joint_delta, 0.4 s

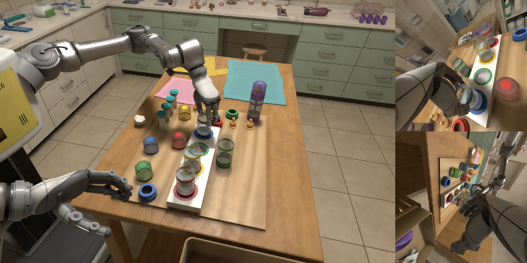R joints 72 81 -73 136 39 -27 -22, 619 -149 1052, 90 10 -42, -18 97 -16, 78, tips 11 4 134, 25 98 136, 6 98 135, -11 99 131. L joints 57 76 -46 111 82 -61 10, 664 327 971, 4 4 -100, -80 60 -1, 46, tips 13 -18 134, 26 -81 135, 7 -80 135, -11 -46 61. Torso joints 626. Base. Camera 858 -357 1499, -24 73 -64, 94 33 2

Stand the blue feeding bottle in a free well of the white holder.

R500500500500500500500499t500500500i500499500m500499500r500500500 L500500499500500500495502t500501500i500499500m500499500r500500500 B500500500
